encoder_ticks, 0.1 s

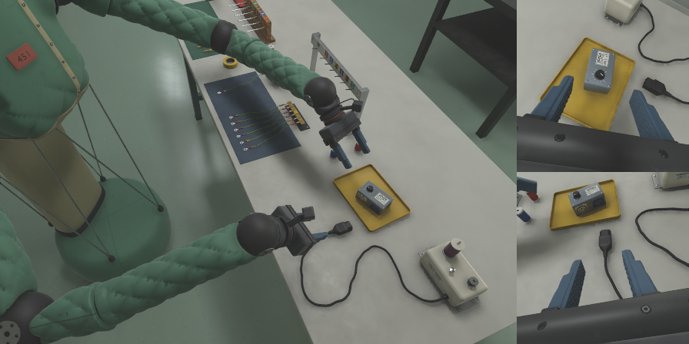R joints 47 39 -44 93 -114 52 -11, 949 -190 128, 57 56 -61, 70 -71 -1, 48. L joints 56 27 -54 82 -133 51 12, 1026 57 131, 66 -43 -62, -55 -84 0, 72. Torso joints 691. Camera 911 -618 907, -15 57 -81, 97 25 0
2580,2496,1544,3101,755,2635,1926,48,2685,2350,1434,2986,540,2628,2179,72,691

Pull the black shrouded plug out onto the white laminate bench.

done
